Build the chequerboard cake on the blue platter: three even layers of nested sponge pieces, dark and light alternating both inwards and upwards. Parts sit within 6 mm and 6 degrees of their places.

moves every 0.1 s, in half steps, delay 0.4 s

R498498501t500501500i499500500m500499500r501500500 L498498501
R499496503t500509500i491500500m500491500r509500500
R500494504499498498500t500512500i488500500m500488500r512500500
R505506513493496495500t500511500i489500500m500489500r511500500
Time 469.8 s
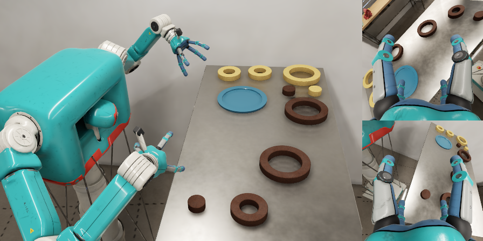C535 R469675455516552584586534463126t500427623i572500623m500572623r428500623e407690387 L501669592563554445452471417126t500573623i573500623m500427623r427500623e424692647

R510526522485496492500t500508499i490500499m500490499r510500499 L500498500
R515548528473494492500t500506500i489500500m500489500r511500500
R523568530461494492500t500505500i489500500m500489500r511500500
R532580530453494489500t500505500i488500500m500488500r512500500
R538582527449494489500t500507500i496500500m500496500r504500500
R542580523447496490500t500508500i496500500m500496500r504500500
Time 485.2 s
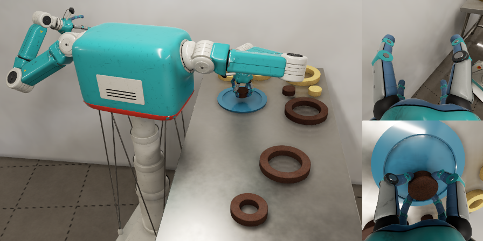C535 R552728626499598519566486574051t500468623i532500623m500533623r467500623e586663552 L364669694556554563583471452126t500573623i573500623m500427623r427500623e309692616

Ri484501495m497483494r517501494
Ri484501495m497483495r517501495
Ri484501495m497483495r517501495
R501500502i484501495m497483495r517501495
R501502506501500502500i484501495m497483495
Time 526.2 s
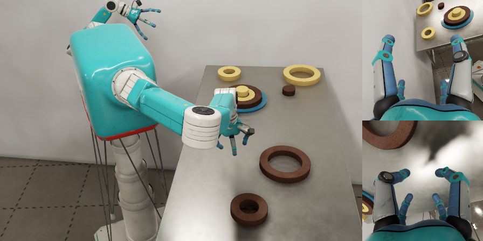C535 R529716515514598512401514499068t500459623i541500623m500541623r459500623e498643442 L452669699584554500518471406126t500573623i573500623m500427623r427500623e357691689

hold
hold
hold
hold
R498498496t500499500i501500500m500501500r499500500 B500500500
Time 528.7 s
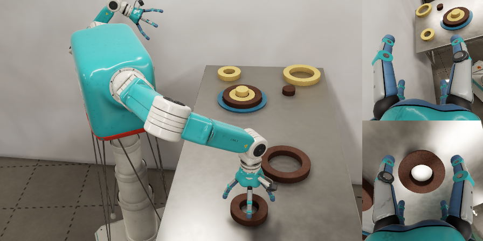C535 R535724458500600500401500513126t500427623i573500623m500573623r427500623e479630435 L454669699584554499517471406126t500573623i573500623m500427623r427500623e359692690

hold
hold
hold
hold
hold
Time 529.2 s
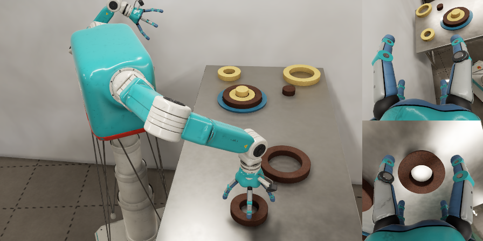C535 R535725458500600500401500513126t500427623i573500623m500573623r427500623e479630435 L454669699584554499517471406126t500573623i573500623m500427623r427500623e359692690

R503512501
R505526502498500501500
R503540501
R502544499
R499536498
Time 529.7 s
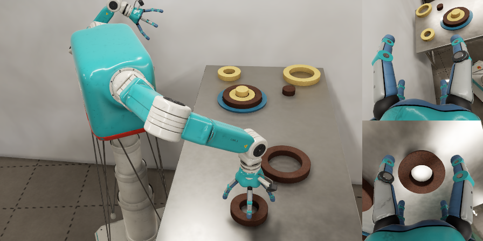C535 R536725458501600500401501513126t500427623i573500623m500573623r427500623e479630435 L454669699584554499517471406126t500573623i573500623m500427623r427500623e359692690

R499524498
R500512500
hold
hold
hold
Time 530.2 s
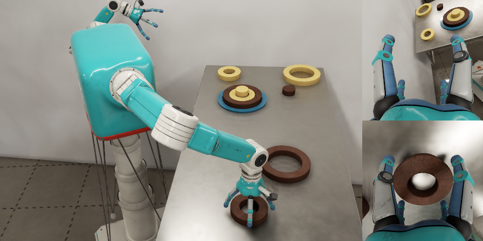C535 R536735458500600499401500513126t500427623i573500623m500573623r427500623e483637435 L454669699584554499517471406126t500573623i573500623m500427623r427500623e359692690

Rt500505500i494500501m500494501r506500501
hold
Ri495500500
Rt500503500i496500500m500496500r504500500
Rt500503499i496500499m500497499r503500499
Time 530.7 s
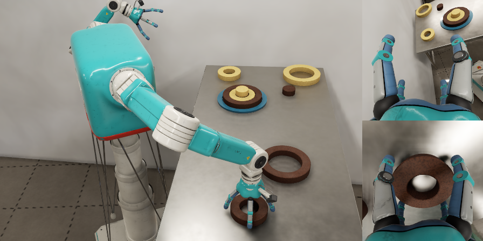C535 R536736458500600499401500513126t500427623i573500623m500573623r427500623e484638435 L454669699584554499517471406126t500573623i573500623m500427623r427500623e359692690

Rt500503500i496500500m500497500r503500500
Rt500503500i501500500m500496500r504500500
Rt500504500m500501500r499500500
Rt500503500r499500500
Rt500504502i490500502m500491502r508500502
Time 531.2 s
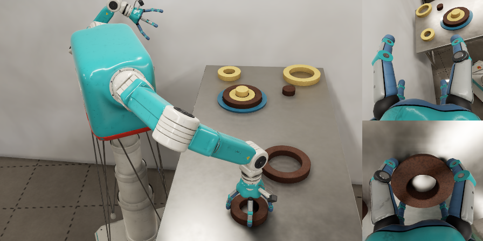C535 R536736458500600499401500513117t500434623i565500623m500565623r435500623e484638435 L454669699584554499517471406126t500573623i573500623m500427623r427500623e359692690

Rt500509502i480500502m500479502r519500502
Rt500514502i474500502m500471502r526500502
Rm500474502
hold
R499488498
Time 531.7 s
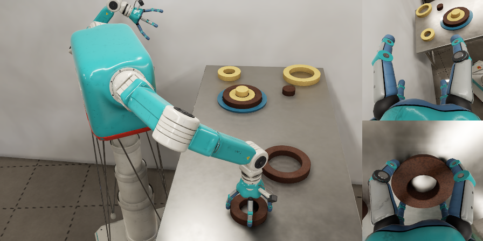C535 R536736458500600499401500513115t500437624i564500624m500565623r436500624e484638435 L454669699584554499517471406126t500573623i573500623m500427623r427500623e359692690

R499472498
R500454500
R501438502
R501438502
R500454500
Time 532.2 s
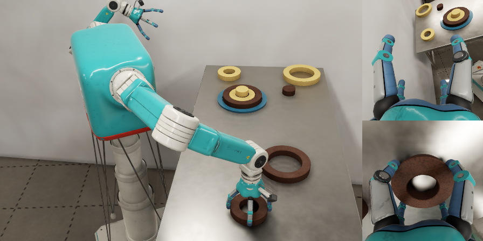C535 R536735458500600499401500513112t500438624i563500624m500564623r437500624e484637435 L454669699584554499517471406126t500573623i573500623m500427623r427500623e359692690

R500474500501500502500
R500488500
hold
Ri476501502r524501502
Ri476501502r524501502
